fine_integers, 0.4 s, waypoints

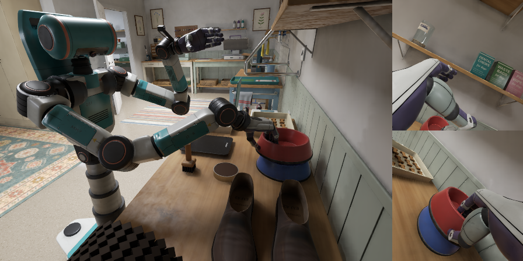R 753 21 970, 29 20 -94, 76 55 35, 25, tips 14 24 122, 21 66 123, 4 63 123, -12 63 120, -28 69 108. L 529 97 1309, 64 -76 -16, -74 -53 -41, 93, tips 15 10 122, 21 -103 119, 4 -105 123, -13 -106 119, -28 -102 98. Camera 730 -650 1306, -29 87 -40, 95 30 -4
75258,2061,97037,13290,26159,4670,2517,1448,2426,12194,2085,6622,12294,374,6263,12300,-1212,6308,11958,-2778,6873,10763,52871,9688,130909,17495,-13294,18234,9310,1496,973,12202,2128,-10340,11906,398,-10490,12291,-1257,-10562,11937,-2837,-10150,9842

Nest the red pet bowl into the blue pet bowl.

76060,2429,93157,13292,26163,4666,1065,1408,4446,11584,2063,5412,12016,392,5847,12157,-1260,5983,11873,-2824,6786,10762,52872,9692,130909,17496,-13292,18237,9310,1496,973,12201,2128,-10340,11906,398,-10490,12291,-1257,-10562,11936,-2837,-10150,9843
